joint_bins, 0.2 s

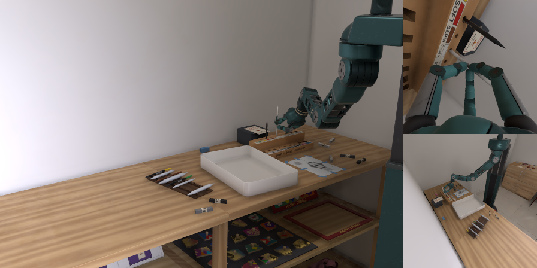R joints 51 43 61 11 -84 -32, 568 -464 134, 84 -29 -46, 44 -14 89, 4, tips 0 -15 152, 7 4 152, -6 4 152. Torso joints 667. Base. Camera -366 1491 747, 55 -78 -30, -81 -58 0

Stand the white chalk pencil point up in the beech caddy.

128 127 125 128 132 127 6 128 128 128 128 128 128 128 128 128 128 128 128 128
